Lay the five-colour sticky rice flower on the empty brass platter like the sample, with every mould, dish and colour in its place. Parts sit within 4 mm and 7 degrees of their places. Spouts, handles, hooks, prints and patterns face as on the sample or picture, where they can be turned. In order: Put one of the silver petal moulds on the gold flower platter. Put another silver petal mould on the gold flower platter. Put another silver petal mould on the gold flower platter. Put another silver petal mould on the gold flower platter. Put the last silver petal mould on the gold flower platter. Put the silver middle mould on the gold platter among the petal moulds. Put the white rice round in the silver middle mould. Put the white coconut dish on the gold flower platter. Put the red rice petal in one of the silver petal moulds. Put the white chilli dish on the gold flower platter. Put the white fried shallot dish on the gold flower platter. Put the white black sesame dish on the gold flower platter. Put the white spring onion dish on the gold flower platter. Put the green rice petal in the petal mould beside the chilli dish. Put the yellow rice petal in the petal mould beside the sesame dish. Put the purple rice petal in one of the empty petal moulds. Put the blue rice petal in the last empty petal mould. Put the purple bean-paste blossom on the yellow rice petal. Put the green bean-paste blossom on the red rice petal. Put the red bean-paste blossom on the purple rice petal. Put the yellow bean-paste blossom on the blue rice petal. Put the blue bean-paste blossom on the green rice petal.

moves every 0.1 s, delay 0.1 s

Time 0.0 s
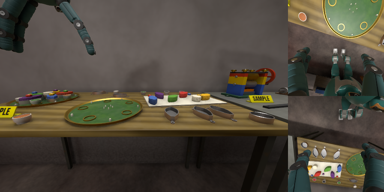C514 R541462290500600500403500474126t500425646i512574647m488574647e610415263 L451485309500600500596500527126t500575645i512426647m488426647e393439262

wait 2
R501500502
R503499505501501501500
R506499507501502502500e505503497
R508499510501503502500e506503496
R510498512502504502500e507504496
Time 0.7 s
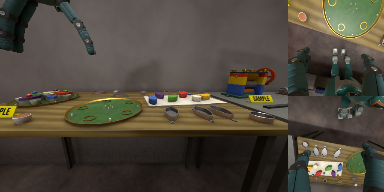C514 R543462293498600501403498477126t500425646i512574647m488574647e612416262 L451485309500600500596500527126t500575645i512426647m488426647e393439262

R512498515502504502500e509506496
R515499517502504503500e510508496
R517499519502505504500e512510496
R519500520503505504500e513512497
R520502521503505504500e513512497
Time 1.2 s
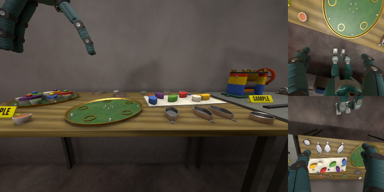C514 R552461302492599505401492485126t500425646i512574647m488574647e618421260 L451485309500600500596500527126t500575645i512426647m488426647e393439262

R522504523502506504500e512513498
R523505524502505503500e512515500
R524508523501505503500e511516502
R523510523501505503500e511517502
R522513523501504503500e510518504
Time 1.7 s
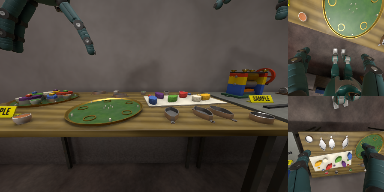C514 R564465315485599509401486494126t500425646i512574647m488574647e625429261 L451485309500600500596499527126t500575645i512426647m488426647e393439262

R521516523500503503500e509518506
R520518523499502502500e507517508
R518521522499501501500e506517510
R515522521499501500500e504517512
R512522521499500499500e502515513
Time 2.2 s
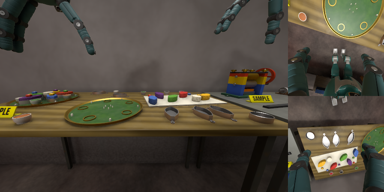C514 R574475327482598508402482498126t500425646i512574647m488574647e629439265 L451485309501600500596499527126t500575645i512426647m488426647e393439262

R510525519498499498500e500515515
R508524518498499498500e499513514
R506523517498499497500e497512515
R505521515498498497500e497510514
R502520514499497496500e495507514
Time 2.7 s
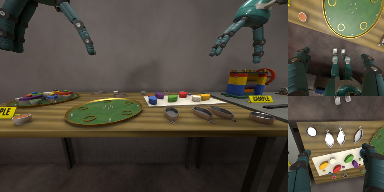C514 R578488336486599504401486495126t500425646i512574647m488574647e628446273 L451486309500600500596500527126t500575645i512426647m488426647e393439262

R502520513499497495500e495506513
R502517512499497495500e494504513
R502515510499497496500e494502511
R501512509499497496500e494501510
R501511508499497496500e494501510
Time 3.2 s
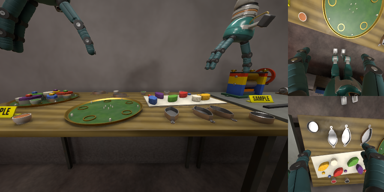C514 R579496342494600501401494490126t500425646i512574647m488574647e625448280 L451485309500600500596500527126t500575645i512426647m488426647e393439262

R501509507500497496500e495500508
R501507505500498497500e496499506
R501505504500499497500
R501503503500499498500
R500502502
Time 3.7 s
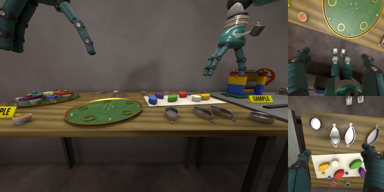C514 R580500345499600500401499486126t500425646i512574647m488574647e623448283 L451486309500600500596500527126t500575645i512426647m488426647e393439262

hold
R500500500
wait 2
R500503500500500499500t500507500i500493500m500493500 L496502495
R500506500t500512500i500488500m500488500 L490504488
R499508500t500511500i500489500m500489500 L480507477
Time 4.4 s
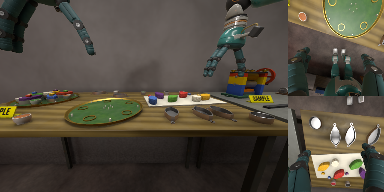C514 R580501345500600500401500486124t500429646i512570647m488570647e622448283 L450486307500600500596500527126t500575645i512426647m488426647e390439260

R500509500t500509499i500490499m500490499 L472509466
R500514499t500507500i500489500m500489500 L465512457
R500519500t500506500i500489500m500489500 L461514452
R500522500t500506500i500495500m500495500 L459516451500500501500
R499522500t500506500i500496500m500496500 L460517452
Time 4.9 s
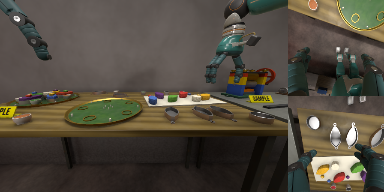C514 R580509345500600500401500486093t500442646i512553647m488553647e623450283 L432492287501600501596499527126t500575645i512426647m488426647e373443235

R500522500t500507500i500496500m500496500 L464518456
R500522500t500499500i500497500m500497500 L470519464
R500523500t500508501i500490500m500490500 L481517477
R500522501t500502500i500499500m500499500 L490514489
R500517501i500498500m500498500 L497508496
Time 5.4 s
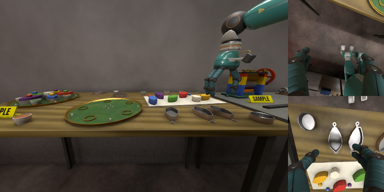C514 R580521345500600500401500486080t500449646i512546647m488546647e623452285 L417501268500600501596499527126t500575645i512426647m488426647e368445211

R500511501t500500499i500503500m500503500 L499503499
R500507500
R500506500
R500505500
hold
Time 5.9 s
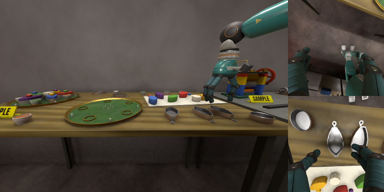C514 R580526345500600500401500486080t500451646i512548647m488548647e623454285 L417503267500600500596500527126t500575645i512426647m488426647e368445210

hold
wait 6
R501503498t500506500i500496500m500496500
R502506497
R502510497i500495500m500495500
R501512499i500495500m500495500
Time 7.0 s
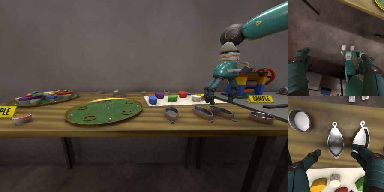C514 R581528344500600500401500486072t500455645i512545647m488545647e623454285 L417503268500600500596500527126t500575645i512426647m488426647e368445210

R500515500t500504500i500495500m500495500e498501503
R500516500t500504500i500495500m500495500
R500513500t500505500i500495500m500495500
R500511500t500505500i500495500m500495500
R500506500t500505500i500495500m500495500
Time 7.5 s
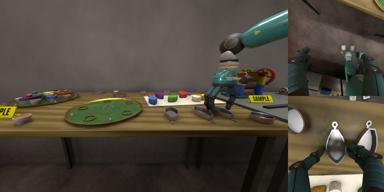C514 R581536343500600500401500486061t500460645i512538647m488538647e623455286 L417503268500600500596500527126t500575645i512426647m488426647e368445210

Rt500505500i500495500m500495500
R500500500t500505500i500495500m500495500
Rt500505500i500495500m500495500
R500499500t500501500i500499500m500499500
R500497500t500505499i500496499m500496499
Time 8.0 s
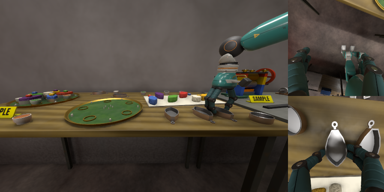C514 R581537344501600500401501486051t500465646i512533647m488533647e623455286 L417503268500600500596500527126t500575645i512426647m488426647e368445210

R499492500500499500500t500509498i500493498m500493498
R497486500500497500500t500512497i500491498m500491498
R489477499500490500500
R478471498500481500500t500512498i500491499m500491499
R462475497500468500500
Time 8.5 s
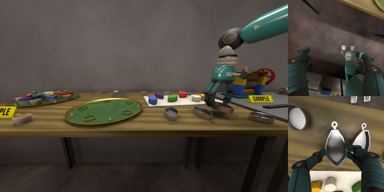C514 R576527343500600500404500471049t500466645i512532646m488532646e622454286 L417503268500600500596500527126t500575645i512426647m488426647e368445210

R450483497500457500500
R444492497500452499500e474504529
R443498497500451499500
R442499497500450500500
R443500497500450501500
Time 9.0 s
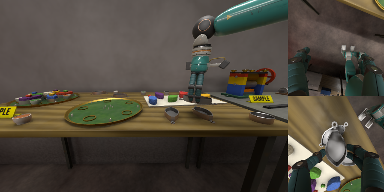C514 R547523342501600500460500408049t500466645i512532647m488532647e608457301 L417503268500600500596500527126t500575645i512426647m488426647e368445211

R443500497500451500500
R443500497500451500500
R443499497501451501500e456505523
R443500496501451501500e454503520
R443500496501450500500
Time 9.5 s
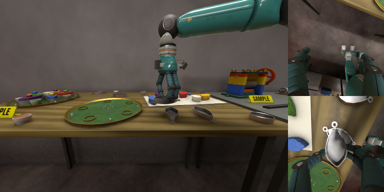C514 R516523340500600501549501413049t500466645i512532647m488532647e586461314 L417503268500600500596500527126t500575645i512426647m488426647e368445211

R443500496500450500500
R443499497500451500500
R443500497500451501500
R443502497500450501500
R445504497501451501500
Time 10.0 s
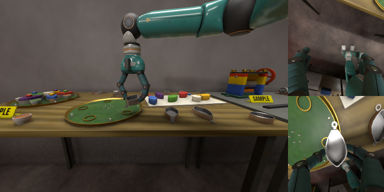C514 R485523339500600499599500486049t500466645i512532647m488532647e557464319 L417503268500600500596500527126t500575645i512426647m488426647e368445211

R451509497501457501500
R460514497501466500500
R476515498501479500500
R489513500500490501500
R497508501500497501500
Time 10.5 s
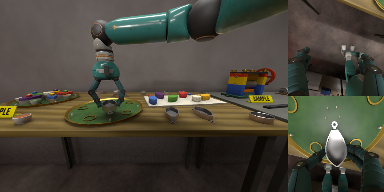C514 R468530338500600500593500538049t500466645i512532647m488532647e539468317 L417503268500600500596500527126t500575645i512426647m488426647e368445211

hold
hold
R501500500
hold
hold
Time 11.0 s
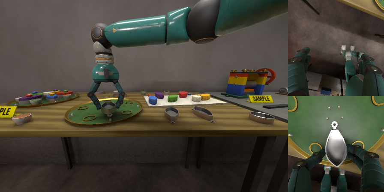C514 R467530338499600500593501538049t500466645i512532647m488532647e539469317 L417503268500600500596500527126t500575645i512426647m488426647e368445210

hold
R500503501
R500507502
R500510502
R500510501
R500509500
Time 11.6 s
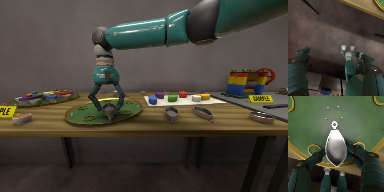C514 R467533338499600500593501538049t500466645i512532647m488532647e539470317 L417503268500600500596500527126t500575645i512426647m488426647e368445210

R500506500
R500504500
hold
hold
R500501500t500509498i500493499m500493499
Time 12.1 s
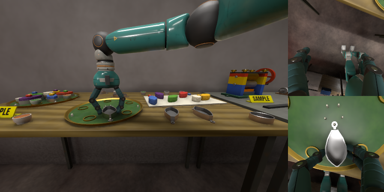C514 R467536338499600500593501538049t500466646i512532647m488532647e539471317 L417503268500600500596500527126t500575645i512426647m488426647e368445210

R500502500t500503500i500498500m500498500
Rt500499500i500501500m500501500
Rt500498500i500502500m500502500
R500500500t500497500i500504500m500504500
R500497500t500496500i500505500m500505500
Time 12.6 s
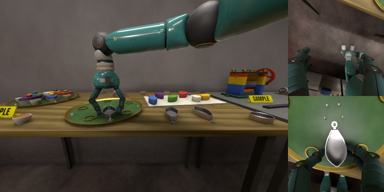C514 R467536338500600500593500538054t500464646i512534647m488534647e539472317 L417503268500600500596500527126t500575645i512426647m488426647e368445211

R501491500t500489500i500511500m500511500
R505485500500501500500t500491500
R517478501500505500500
R532475501500509500500
R548480502500513500500
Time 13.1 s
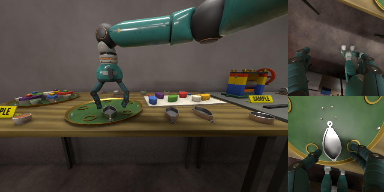C514 R475527339499600500595500531073t500454646i512545647m488545647e547467318 L417503268500600501596500527126t500575645i512426647m488426647e368445210

R560490502500516500500e559489503
R565497502499517500500
R565499502499517500500
R565500503500517499500
R563502502500517499500
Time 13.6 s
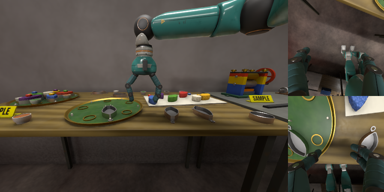C514 R508524340499600501600501501074t500454646i512545647m488545647e580463316 L417502268500600501596500527126t500575645i512426647m488426647e368445210

R557506502499515499500
R548509502499513500500
R530512501500508500500
R515512501500504499500
R505508501
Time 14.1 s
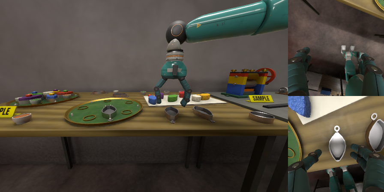C514 R529529340500600500598500481074t500454646i512545647m488545647e597463309 L417502268500600501596500527126t500575645i512426647m488426647e367445210

hold
R500501500500500500500
hold
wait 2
R500504500t500505500i500495500m500495500
R499508499
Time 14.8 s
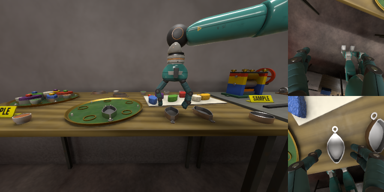C514 R530530340500600500598500481073t500454646i512545647m488545647e597464309 L417502268500600500596500527126t500575645i512426647m488426647e368445211

R499512499
R499513500t500505500i500495500m500495500
R500511500t500505500i500495500m500495500e500501500
R500508500i500495500m500495500
R500504500t500505500i500495500m500495500
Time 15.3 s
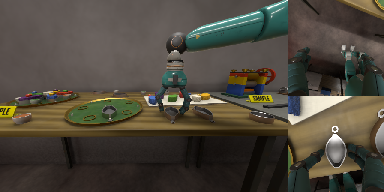C514 R530536340500600500598500481058t500462646i512537647m488537647e597465310 L417502268500600501596500527126t500575645i512426647m488426647e368445211

Rt500505500i500495500m500495500
Rt500505500i500495500m500495500
Rt500502500i500495500m500495500
R500499500t500503499i500498499m500498499
R500497500t500508498i500495499m500495499
R499492500t500513497i500493498m500493498
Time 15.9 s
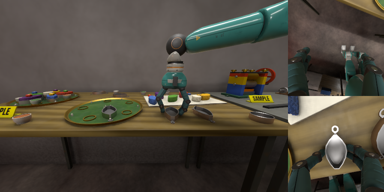C514 R529536340500600500598500481051t500465646i512533647m488533647e597465310 L417503268500600500596500527126t500575645i512426647m488426647e368445211

R497486501500502500500i500492498m500492498
R490478504500508500500i500491498m500491498
R480472508500516500500
R464475514499527500500
R452483519499536500500
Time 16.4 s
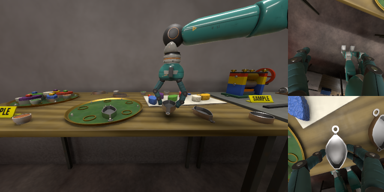C514 R523526343500600500593500464049t500467645i512533646m488533646e589462313 L417503268500600500596500527126t500575645i512426647m488426647e367445211

R445492522500541500500
R444498523500543500500
R444502522500543500500
R446505521500542500500
R454511518500536500500
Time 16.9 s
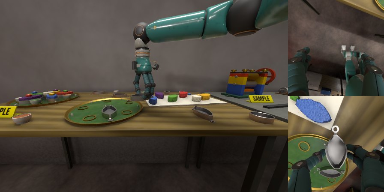C514 R494524354500600499543499410049t500467645i512533646m488533646e556464319 L417503268500600500596500527126t500575645i512426647m488426647e368445211

R464516515501528500500
R479517510501517500500
R491514504501507501500
R498509501
hold
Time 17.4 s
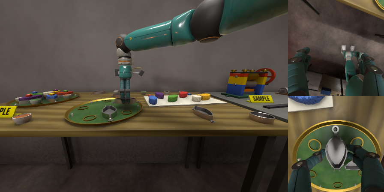C514 R481531360500600500508500400049t500467645i512533646m488533646e543468318 L417503268500600500596500527126t500575645i512426647m488426647e368445211

R500501500500500500500
hold
R500500500
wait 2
R500502501
R500505501500499500500
